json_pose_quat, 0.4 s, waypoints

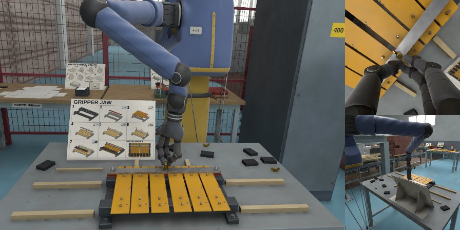R 721 -279 101, 1 -9 -100, -85 -52 4, 0, tips 0 -7 175, 15 9 177, -15 6 176. Base. Camera 1698 -451 607, -94 17 -30, 17 98 5
{"arm": {"position": [0.721, -0.279, 0.101], "rotation": [0.039, 0.871, -0.489, 0.025], "gripper": 0.000, "thumb": [0.000, -0.007, 0.175], "index": [0.015, 0.009, 0.177], "middle": [-0.015, 0.006, 0.176]}, "base": [0.000, 0.000, 0.000]}

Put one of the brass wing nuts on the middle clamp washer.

{"arm": {"position": [0.722, -0.277, 0.101], "rotation": [0.040, 0.847, -0.530, 0.023], "thumb": [0.000, -0.005, 0.175], "index": [0.015, 0.003, 0.175], "middle": [-0.015, 0.005, 0.176]}}
